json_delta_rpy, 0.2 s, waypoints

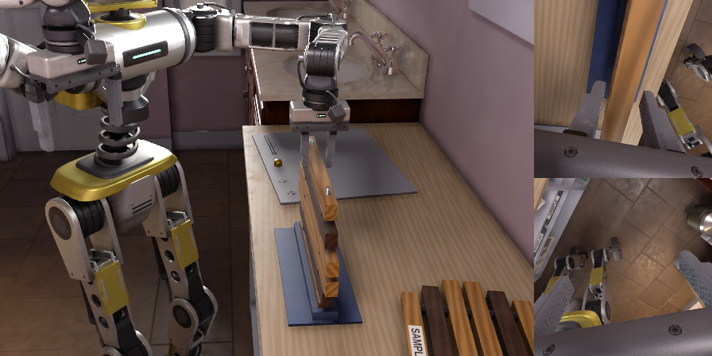R 336 -322 437, 0 0 -100, 0 -100 0, 110. L 453 129 255, 0 0 -100, -74 -67 0, 37. Base. Camera 1054 -799 778, -55 70 -46, 78 62 1

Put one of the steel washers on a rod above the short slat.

{"right": {"position": {"x": -0.3, "y": 0.6, "z": -0.2}}, "left": {"position": {"x": -6.2, "y": 7.8, "z": 30.0}, "rotation": {"roll": 0.3, "pitch": 0.2, "yaw": 0.0}}, "base": {"forward": -0.4, "left": 0.0, "turn_left": 0.0}}
